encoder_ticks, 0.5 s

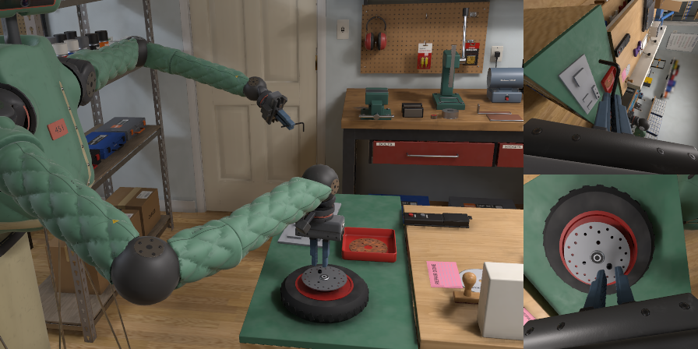R joints 67 35 -76 95 -109 91 162, 812 -124 97, 0 0 -100, -97 26 0, 15. L joints -9 91 -5 109 -42 27 24, 717 530 252, 63 -61 -48, 29 -40 87, 4. Torso joints 811. Base. Camera 798 -1341 809, -9 93 -37, 100 8 -4
2814,2451,1178,3125,813,3082,3887,15,1945,3081,1990,3293,1566,2351,2323,4,811,0,0,2048

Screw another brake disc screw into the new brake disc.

2852,2362,1156,3099,826,3097,3700,15,1945,3079,1993,3292,1560,2353,2327,0,811,0,0,2048
